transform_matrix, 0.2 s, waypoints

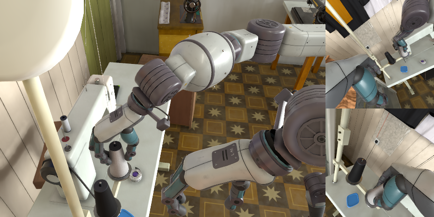R 1014 136 1072, 1 0 -100, 100 8 1, 34, tips 22 30 153, 30 82 155, 6 85 154. L 823 351 1201, 0 2 -100, -100 9 1, 70, tips 21 -13 153, 30 -103 154, 6 -103 154. Camera 915 603 1661, -4 -74 -67, -100 5 0
right matrix: -0.083 0.996 0.009 1.014 0.997 0.083 -0.001 0.136 -0.001 0.009 -1.000 1.072; gripper: 0.034; thumb: 0.022 0.030 0.153; index: 0.030 0.082 0.155; middle: 0.006 0.085 0.154
left matrix: -0.087 -0.996 -0.004 0.823 -0.996 0.087 0.022 0.351 -0.021 0.006 -1.000 1.201; gripper: 0.070; thumb: 0.021 -0.013 0.153; index: 0.030 -0.103 0.154; middle: 0.006 -0.103 0.154

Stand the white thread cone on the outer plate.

right matrix: -0.083 0.996 0.009 1.014 0.997 0.083 -0.001 0.136 -0.002 0.009 -1.000 1.071; gripper: 0.035; thumb: 0.022 0.029 0.153; index: 0.030 0.083 0.155
left matrix: -0.087 -0.996 -0.005 0.823 -0.996 0.087 0.022 0.351 -0.021 0.006 -1.000 1.201; thumb: 0.021 -0.012 0.153; index: 0.030 -0.104 0.154
